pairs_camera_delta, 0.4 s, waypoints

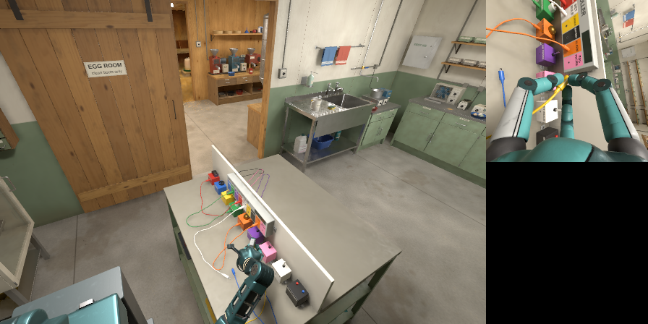R 47 367 989, 20 -16 97, 89 -39 -25, 10, tips 0 -15 152, 9 5 150, -13 7 152. Base. Camera 1943, 3 -83 -56

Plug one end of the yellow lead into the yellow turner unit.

position x=+0 y=-89 z=-56 rotation rx=+9.7 ry=+5.0 rz=-1.0 grip=-10 thumb thumb_x=+0 thumb_y=+3 thumb_z=-2 index index_x=-1 index_y=-1 index_z=-1 middle middle_x=+4 middle_y=-4 middle_z=-2 | base forward=+0 left=+0 turn_left=+0.0
